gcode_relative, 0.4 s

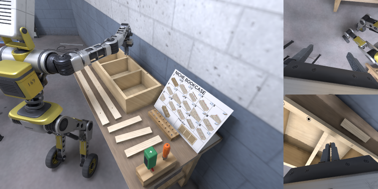R 591 -378 192, 0 0 -100, 0 -100 0, 6. L 331 300 272, 0 0 -100, -82 -57 0, 110. Base. Camera -563 -777 810, 73 17 -66, 23 -97 1

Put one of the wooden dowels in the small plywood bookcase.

T1 G91 G1 X0.0 Y0.0 Z0.0 A0.0 B0.0 C0.0 S0.5
M100 (base) 59.7 -1.1 -1.4
